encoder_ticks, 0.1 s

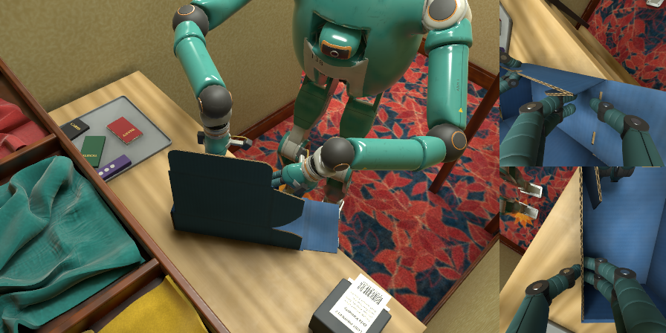R joints 95 40 -64 71 79 -90 28, 594 -107 828, 0 0 -100, 92 38 0, 0, tips 0 -8 144, 12 6 145, -12 5 146. L joints 67 38 -36 89 68 -73 -20, 574 38 798, 19 -53 -83, -33 76 -56, 18, tips 0 19 145, 12 -16 146, -12 -18 147. Torso joints 417. Base. Camera 1145 279 1669, -56 -30 -77, -50 87 2
3127,2500,1319,2861,2949,1018,2367,0,0,-8,144,12,6,145,-12,5,146,2808,2477,1639,3065,2823,1223,1819,18,0,19,145,12,-16,146,-12,-18,147,417,0,0,2048

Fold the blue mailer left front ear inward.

3122,2496,1316,2854,2947,1024,2363,0,0,17,130,12,-12,136,-12,-16,135,2805,2458,1638,3073,2818,1236,1836,20,0,18,146,12,-19,147,-12,-17,147,416,0,0,2048
